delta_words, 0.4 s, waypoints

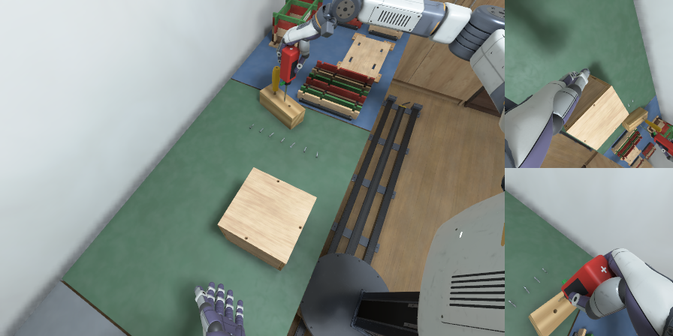R 106 520 652, -8 99 -8, -92 -4 38, 32, tips 30 25 123, 17 74 125, 3 68 124, -12 65 122, -27 68 109. L -51 489 35, 31 15 94, 42 -91 1, 30, tips 55 -104 75, 27 -144 97, 4 -154 102, -18 -145 97, -40 -123 85. Base. Camera 773, -3 88 47, 100 3 0

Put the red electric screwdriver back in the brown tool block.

R right 18 down 7 away 10 cw 1 close 15t494536485i502475493m501490496l500500500 L left 1 open 1t501500500i500500500m500501500r500500500l500499499 B500500500
